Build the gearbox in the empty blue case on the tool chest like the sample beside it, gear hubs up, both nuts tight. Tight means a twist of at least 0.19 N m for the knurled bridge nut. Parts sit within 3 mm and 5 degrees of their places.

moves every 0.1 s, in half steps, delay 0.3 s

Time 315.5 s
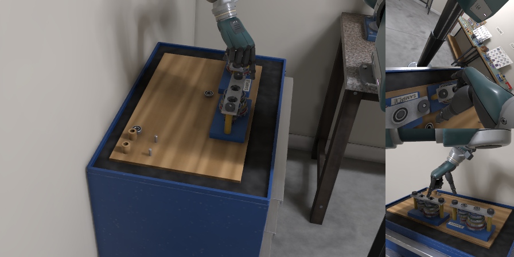C539 R538672535499600499559500419070t515488623i516604624m506543576r490540566l479539560e592606586

Rt500511500i500488500
Rt500512500i500489500
Rt500513500i500489500
Rt499514500i499488500
Rt500512500i500489500
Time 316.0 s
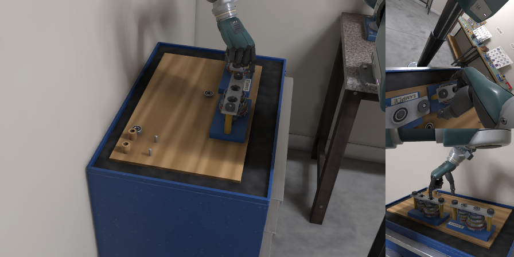C539 R538672535499600499559500419054t515498624i516592626m506543575r490540566l479539560e592606586

Rt500511500i500494500
Rt500508500i500494500
Rt500502500i500494499r500500499l500500499
Rt501514497i502480496m500500497r500500498l500500498
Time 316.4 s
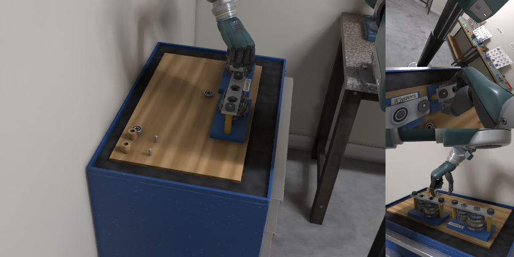C539 R538672535499600499559500419032t515514624i515578626m506543575r490540566l479539560e592606586

Rt500501500i500499500m501500500r499500500l500499500
Rt501511498i501491498m500500499r500500499l500500499
R502500496t499495502i498509502m500500502r500500501l500500501
R502508496t500496501i499506501
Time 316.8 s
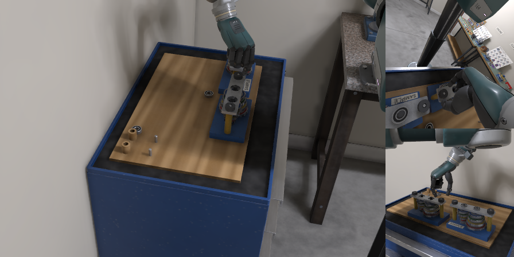C539 R538672535499600499559500419019t515522624i516569625m506543574r490540566l479539559e592606586

R502518498
R502522498t500497500
R502520496
R502510496
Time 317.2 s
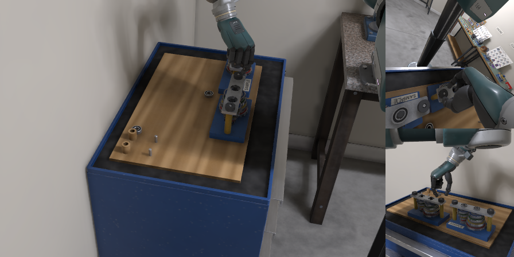C539 R538673534499600499559500419016t515525624i515569625m506543574r490540566l479539559e592606586

hold
hold
R502502498498500498500t500502500i500498500
R502504496t500508499i500493499m500500499r500500499
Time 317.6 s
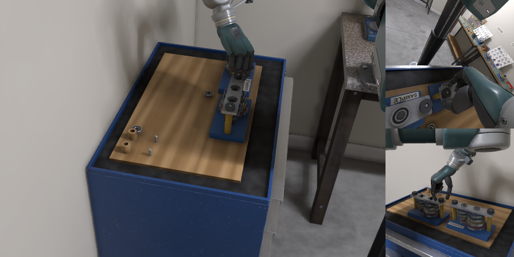C539 R538676534499600499559500419021t515522624i515572626m506543575r490540566l479539559e591608586

R500504496498500498500t500503500i500497500m500501500r500501500
Rt500506500i500494500m500501500
Rt500509500i501490500
Rt500510500i501489500
